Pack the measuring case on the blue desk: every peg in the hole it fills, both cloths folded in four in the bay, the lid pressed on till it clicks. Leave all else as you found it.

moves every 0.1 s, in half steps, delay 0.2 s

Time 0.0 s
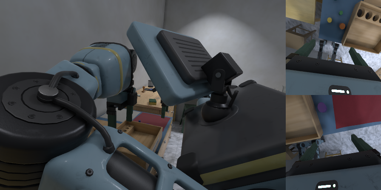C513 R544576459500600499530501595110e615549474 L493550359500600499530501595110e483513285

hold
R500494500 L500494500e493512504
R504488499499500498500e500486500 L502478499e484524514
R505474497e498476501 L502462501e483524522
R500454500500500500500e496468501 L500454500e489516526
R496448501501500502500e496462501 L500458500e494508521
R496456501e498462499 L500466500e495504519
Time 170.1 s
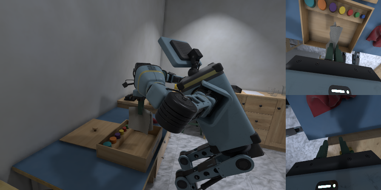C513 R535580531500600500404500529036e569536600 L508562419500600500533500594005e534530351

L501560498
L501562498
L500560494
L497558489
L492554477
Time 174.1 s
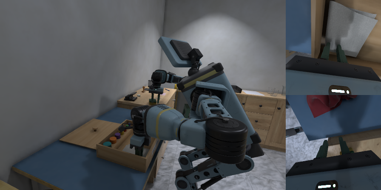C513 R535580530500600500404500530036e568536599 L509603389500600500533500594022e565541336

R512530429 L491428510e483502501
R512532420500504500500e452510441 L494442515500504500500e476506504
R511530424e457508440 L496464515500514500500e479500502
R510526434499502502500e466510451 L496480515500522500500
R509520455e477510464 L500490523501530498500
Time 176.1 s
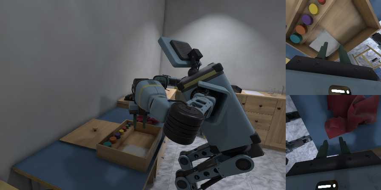C513 R538591504500600500405500532036e552540580 L507579417500600500598500518036e539536347

L499490535499538502500
L501492534500538500500
R500500500 L500492531500536500500
L500494529500532500500
L500496521500522500500
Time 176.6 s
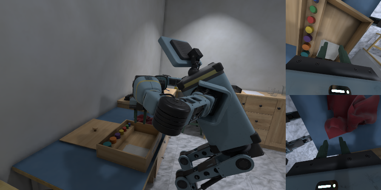C513 R538591504500600500405500532036e552540580 L507576426500600500598500482036e531534352

L501496513500514500500
hold
hold
hold
hold
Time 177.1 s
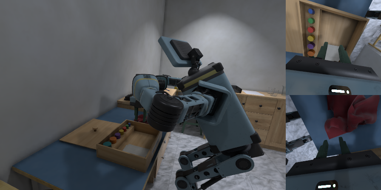C513 R538591504500600500405500532036e552540580 L508575429500600500595500467036e527533356

hold
R500510500
R499522502
R499540504
R499554504
R499552504
R499542502
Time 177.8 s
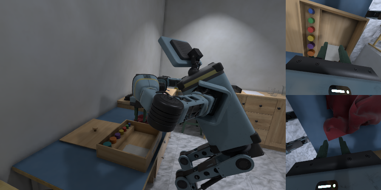C513 R538599505500600500405500532036e553545580 L508575429500600500595500467036e527533356

R500530500
R500522500
R500518500
R500516500
hold
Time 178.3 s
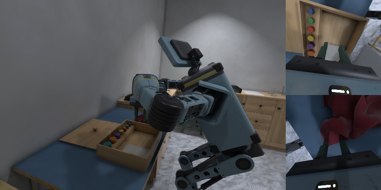C513 R538607505500600500405500532036e553550580 L508575429500600500595500467036e527533356

hold
hold
R500508500500502500490
R500508500500502500490
R499508502500500500490
R499506502500500500490 L498500501
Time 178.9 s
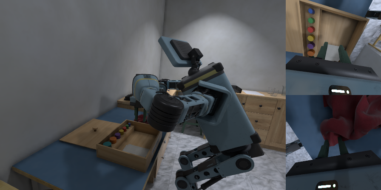C513 R538607505500600500406500533026e553550580 L508575429500600500595500468036e527533356

R500508500500500500490
R500508500500500500492
R500508500500500500495
hold
hold
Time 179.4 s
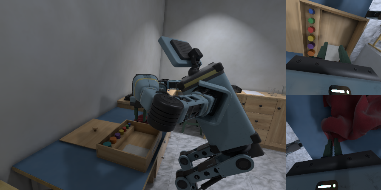C513 R538607505500600499405500533003e553550581 L507575430500600500595500467036e527533356

hold
R501498504
R502486509
R503470511 L500500500
R505458518
R510456532
R511460543
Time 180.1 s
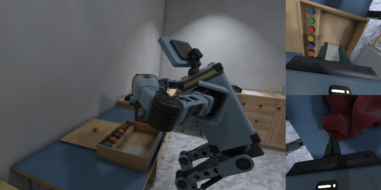C513 R539603507500600499405500533003e555547583 L507575430500600500595500467036e527533356

R515466552e531472544
R516466554
R515462552
R513458549
R508450538
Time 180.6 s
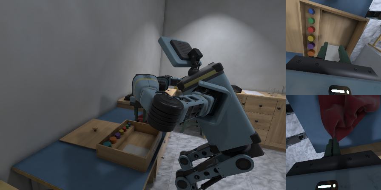C513 R542594518500600499405500533003e561541592 L507575430500600500595500467036e527533356

R505442528
R501438517
R499440512
R498452508
R498468506
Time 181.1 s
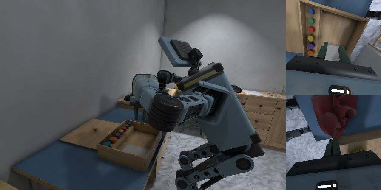C513 R544578527500600499405500533003e569533600 L507575430500600500595500468036e527533356

R499484502
hold
hold
hold
hold
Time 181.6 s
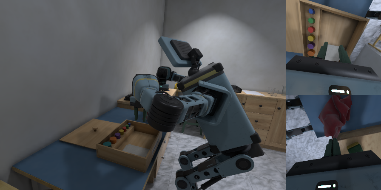C513 R544572528500600499405500533003e570530600 L507575430500600500595500468036e527533356

hold
R492488498
R485474496
R473450492e490466483
R461430489e488448476
R454414487e489428466
R450410484e485434458
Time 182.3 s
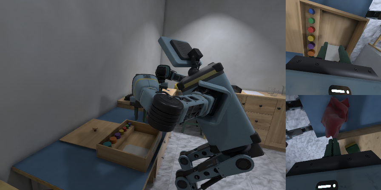C513 R540564527500600499405500532003e568524597 L507575430500600500595500468036e527533356

R445412474e479440448 Le501492498
R441424465500500500500e481434441
R438442454e476442431
R438460445e467466426
R439478437e460484420
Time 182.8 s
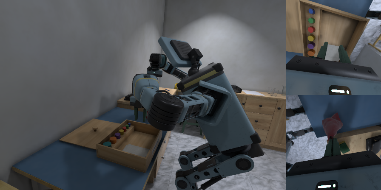C513 R525542521500600500405500533003e562506583 L507575430500600500595500467036e527532356

R439486435e461490416
R440490433e466492414
R442490432e471494411
R444492432e476494408
R446492439
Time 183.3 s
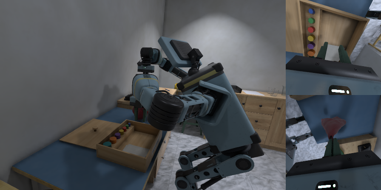C513 R510537506501600500405501532003e554504565 L507575430500600500595500467036e527532356

R457494453
R473496470
R487498486
hold
hold
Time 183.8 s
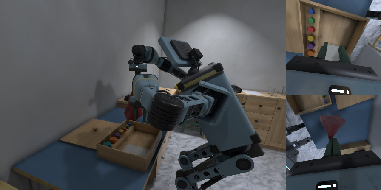C513 R498535492500600499405501532003e549503544 L507575429500600500595500467036e527532356

hold
hold
hold
hold
hold
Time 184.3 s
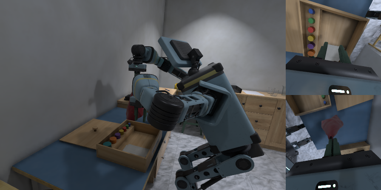C513 R497535491500600499405500532003e549503544 L507575430500600500595500467036e527532356

hold
hold
hold
hold
hold
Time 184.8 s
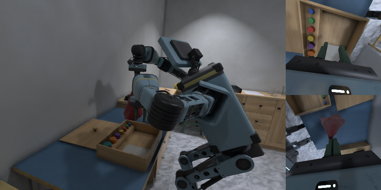C513 R497535491500600499405500532003e549503544 L507575430500600500595500467036e527532356

hold
hold
hold
hold
hold
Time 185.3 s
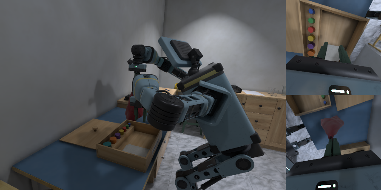C513 R497535491500600499405500532003e549503544 L507575430500600500595500467036e527532356

hold
hold
hold
hold
hold
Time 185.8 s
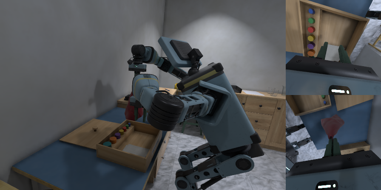C513 R497535491500600499405500532003e549503544 L507575430500600500595500467036e527532356

hold
hold
hold
hold
hold
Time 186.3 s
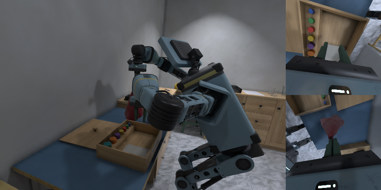C513 R497535491500600499405500532003e549503544 L507575430500600500595500467036e527532356

R501498502500506500500
R503498505500512500500
R504494509500520500500
R504492514500528500500
R506492516500534500500
R507492519500538500500
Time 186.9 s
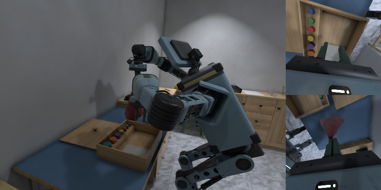C513 R498534493500600499411500546003e549503546 L507575430500600500595500467036e527532356

R510490517500538500500e510484517
R509488519500538500500
R508488517500538500500
R507490519500540500500
R507492519500540500500
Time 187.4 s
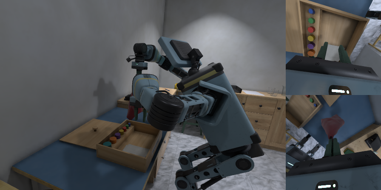C513 R500531498500600499432500574003e552500550 L507575430500600500595500467036e527532356

R508492517500538500500
R508490517500538500500
R510490517500538500500e512484516
R509490519500538500500e512484516
R507490519500538500500e513486514
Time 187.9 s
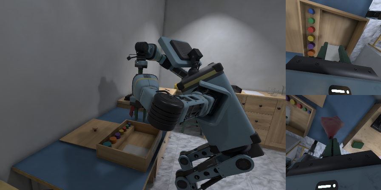C513 R503529502500600500463500593003e554497555 L507575430500600500595500468036e527532356

R508492517500538500500
R507490519500540500500
R507490519500540500500
R507492519500538500500
R507494519500538500500
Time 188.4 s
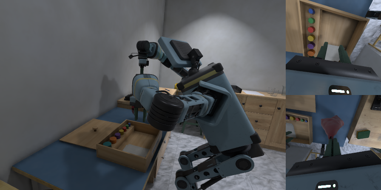C513 R505526507500600500495500600003e557495558 L507575430500600500595500468036e527532356

R506494516500538500500
R506494516500538500500e513486512
R506496516500538500500e515484513
R506496516500538500500
R504496514500538500500
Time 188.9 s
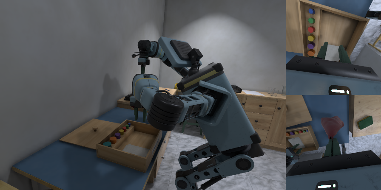C513 R506525512500600500531500595003e560492562 L507575430500600500595500468036e527532356

R504496516499538502500
R506498516500538500500
R506498516500540500500
R506496516500540500500
R506496516500538500500e516486509
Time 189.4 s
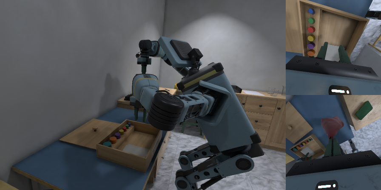C513 R508524516500600500565500576003e563490566 L507575430500600500595500467036e527532356

R506498516502538501500
R506498516502538501500
R504496516500538500500e502508515
R504496516500538500500e500512516
R504498516500538500500e506502514
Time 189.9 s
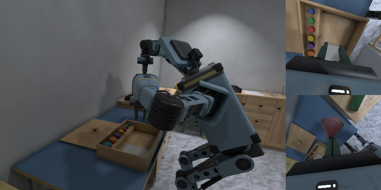C513 R510523520500600501586500551003e566487568 L507575430500600500595500468036e527532356

R506498516499538502500e513492512
R506498516500538500500
R504498516500536500500e505502512
R503498513500532500500e500510515
R503498511500524500500
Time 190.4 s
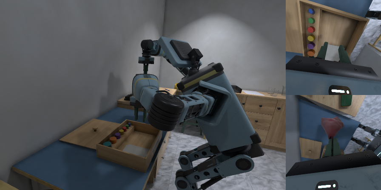C513 R511523524500600500599500515003e568488572 L507575430500600500595500468036e527532356

R503498505500516500500
R502498501
hold
hold
hold
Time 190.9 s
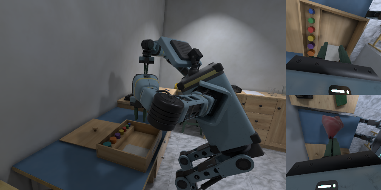C513 R512522526500600500600500502003e569488573 L507575430500600500595500468036e527532356

R500500500
hold
hold
hold
hold
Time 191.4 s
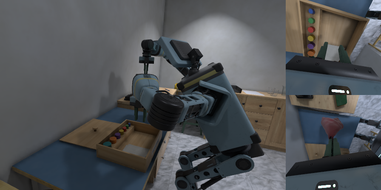C513 R512522526500600500600500502003e569488573 L507575430500600500595500467036e527532356

hold
hold
hold
hold
hold
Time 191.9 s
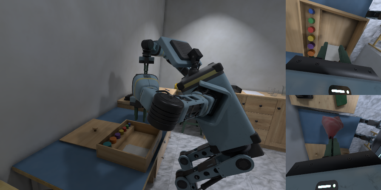C513 R512522526500600500600500502003e569488573 L507575430500600500595500467036e527532356

hold
hold
hold
hold
L499500512504502499509
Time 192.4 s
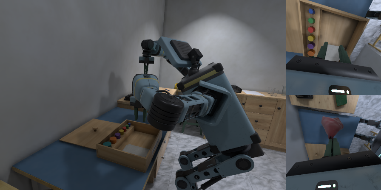C513 R512522526500600500600500502003e569488573 L507575430500600500595500467036e527532356

L496498530509504496500
L493496556517506490500
L490494580522510488500
L487492598527512485500
L485492606532512484500e452500551
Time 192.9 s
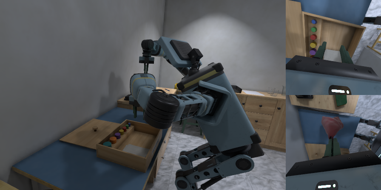C513 R512522526500600500600500502003e569488573 L507575438505599509593498464045e524532359

L484490608532512484500e456500554
L486490608532514484500
L486490608533514484500
L486488608533512484500
L487488606532512482500e466520563
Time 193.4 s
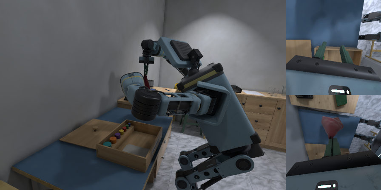C513 R512522526500600500600500502003e569489573 L503572470525590535587495450045e510534377

L485488606532512482500
L485488606533512484500
L487490604532512484500
L487488598529512485500
L488488588527510487500e484528572
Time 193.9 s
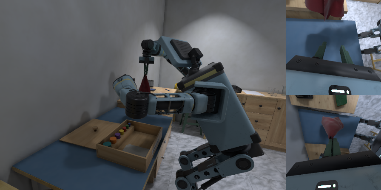C513 R512522526500600500600500502003e569488573 L501569498545571555579497439045e502542397

L491492562519506491500
L496494538512504495500
L497496518507502498500
hold
hold
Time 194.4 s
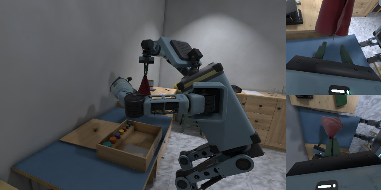C513 R512522526500600500600500502003e569488573 L499567513554558561575500434045e500547410

hold
hold
hold
hold
hold
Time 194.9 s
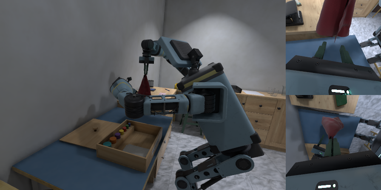C513 R512522526500600500600500502003e569488573 L499567513554558562575500434045e500547410

hold
hold
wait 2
L507506506
L515512514
L523518523
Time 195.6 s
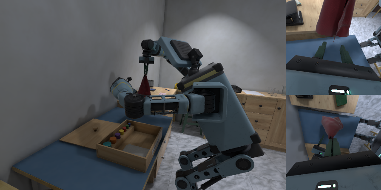C513 R512522526500600500600500502003e569488573 L499567514554558562575500434045e500547410

L523520527
L525522530
L525522528e500506516
L523520523e499502512
L518514517
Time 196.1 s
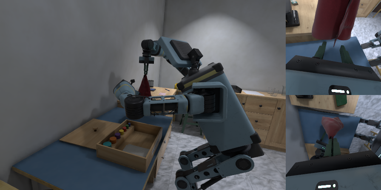C513 R512522526500600500600500502003e569488573 L505572520554558562575500434045e500550413

L509508511
hold
hold
L500500500500500500477
hold
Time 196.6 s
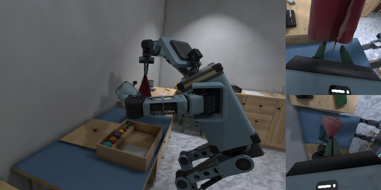C513 R512522526500600500600500502003e569489573 L508575523554558562575500434045e500551415

hold
hold
L500500500500500500478
hold
hold
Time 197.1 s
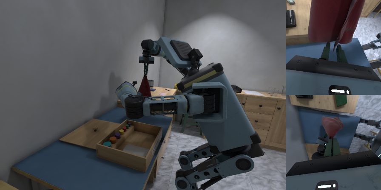C513 R512522526500600500600500502003e569489573 L508575523554558562575500434008e500551415

hold
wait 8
R498502501500502500500 L494500490498498501500
R495504505 L488500482495496505500
R492508506500504500500 L484498475492496508500
R492508506500504500500 L483498472490496507500
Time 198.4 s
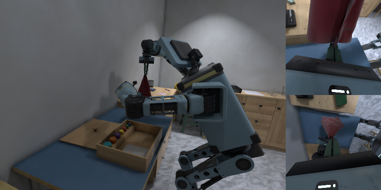C513 R511523526500600500600500501003e568489573 L507575522553559562576500435002e500550414

R492508508500504500500 L480494469487494509500
R490510507500504500500 L478492467487494511500
R489512509500506500500 L477490464485492510500
R489512509500506500500 L477488464485492510500e502462480
R489512511500506500500 L475482464484492512500
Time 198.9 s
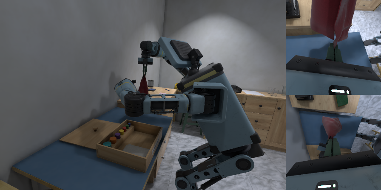C513 R509525528500600500600500498003e568490574 L503573515545568558579500438002e500545410

R487512511500506500500 L475478464482492512500
R487512511500506500500 L474476466480490511500
R487514511502506501500 L474474468480490511500
R487514511502506501500 L474472468480492511500
R485514510500506500500 L474472468478492512500
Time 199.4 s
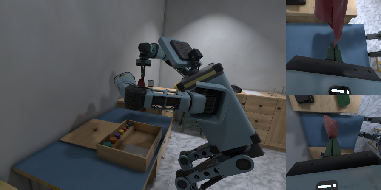C513 R506528531500600500600500492003e566492574 L495568505531582548584500446002e500533405

R485514510500506500500 L475470470478490512500e507450504
R486514513500506500500 L476468475478490511500
R487512511499506502500 L477464477478490511500
R487512511499506502500 L478462481478490511500
R487514511500506500500 L482462484479492509500
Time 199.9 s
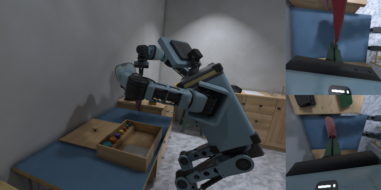C513 R502532534500600500599500486003e565495575 L488560497518593533588500453002e502521407

R487514511500506500500 L483462487481492509500
R487512511500506500500 L482462491481490509500
R489510509500506500500 L485462494481492507500
R489512509500506500500 L488464499482492505500
R489512509 L488468499484492506500
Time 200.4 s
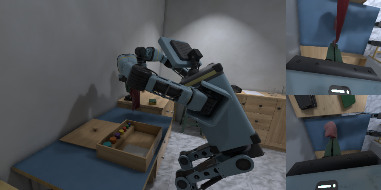C513 R498535537500600500598500481003e563497575 L483549493507598517592500461002e504512414

R490510507500504500500e499498498 L489470501486494506500e512468532
R492508506500504500500 L491472502488494505500
R495504505502504501500 L493476502488496505500
R495506505 L495482503491496504500
R495504503500502500500 L497488503
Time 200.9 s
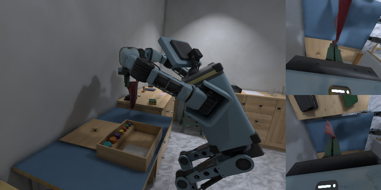C513 R496538539500600500597500477003e563497575 L480541494501600504594500466002e507505423

hold
hold
R502498501
hold
hold
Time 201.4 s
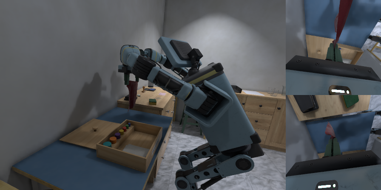C513 R495539540500600500597500476003e562498575 L480539494500600501594500467002e508504425

hold
hold
hold
hold
hold
